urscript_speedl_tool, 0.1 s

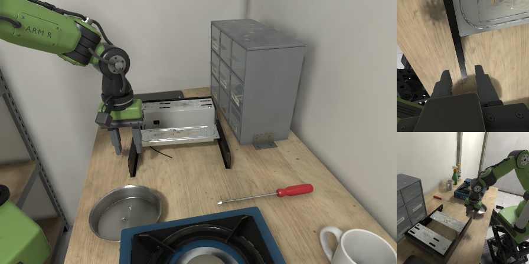R -186 386 542, 1 100 0, 100 -1 9, 40. Camera 1335, -1 54 84, 100 2 0

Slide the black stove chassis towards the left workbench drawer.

speedl(in_tool([-0.045, -0.067, -0.177, 0.00, 0.00, 0.00]), a=5)
rq_move(146)
